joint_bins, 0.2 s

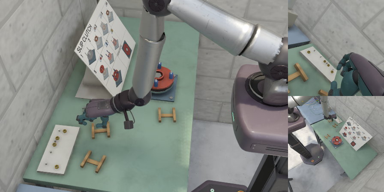R joints 10 71 6 101 -16 -49 -10, 619 10 963, 38 0 -93, 90 23 37, 20, tips 17 22 107, 17 69 108, 6 44 74, -9 40 66, -21 39 59. Torso joints 928. Base. Camera 308 679 1875, 11 -68 -73, -99 -16 0

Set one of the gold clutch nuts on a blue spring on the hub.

120 135 130 114 130 137 126 31 129 130 128 129 129 128 128 128 128 128 128 128 128 128 128 128 128 128 128
